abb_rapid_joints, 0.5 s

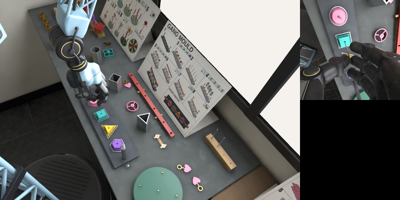R joints 38 69 -1 141 8 -39 17, 306 -229 160, 6 -17 -98, 48 -86 18, 0, tips 0 -12 176, 30 8 177, 0 10 179, -30 6 177. Torso joints 874. Camera -172 -514 905, 57 9 -82, 23 -97 6
MoveAbsJ [37.8,68.7,-0.7,140.7,7.5,-38.5,16.6], vmax, fine, tool0;
g_MoveTo 0.0;
Set_thumb [0.0,-11.6,175.7];
Set_index [30.3,7.9,176.9];
Set_middle [0.0,10.3,178.6];
Set_ring [-30.3,5.9,177.0];
Set_torso [874.3];

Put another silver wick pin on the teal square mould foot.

MoveAbsJ [37.7,70.0,-0.7,138.9,7.6,-37.1,16.5], vmax, fine, tool0;
Set_thumb [0.0,-7.3,174.2];
Set_index [30.3,7.8,176.9];
Set_middle [0.0,4.1,176.3];
Set_ring [-30.3,6.4,177.1];
